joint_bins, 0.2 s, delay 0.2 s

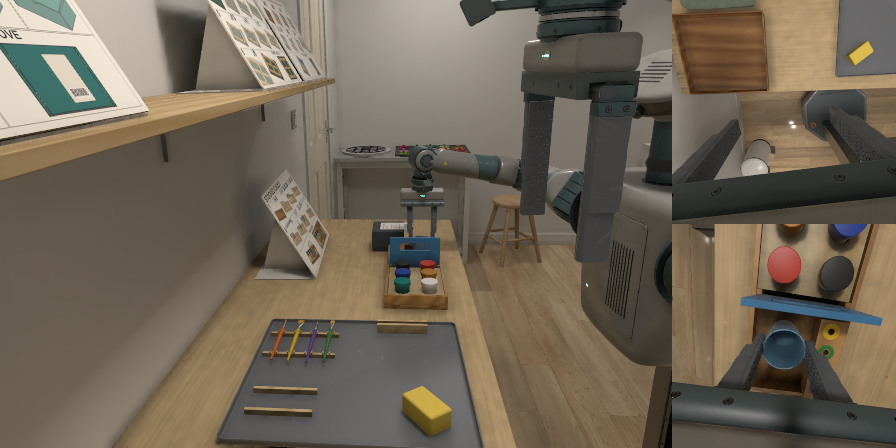R joints 123 100 -112 110 -91 102 -73, 372 -636 95, 0 0 -100, 99 -11 0, 55. L joints 164 55 -122 100 134 -115 42, 395 395 477, 0 0 -100, 0 -100 0, 128. Torso joints 606. Base. Camera 594 861 627, 3 -95 -30, -100 -2 -4

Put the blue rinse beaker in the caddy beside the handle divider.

128 128 128 128 128 128 128 101 128 128 128 128 128 128 128 255 128 128 128 128
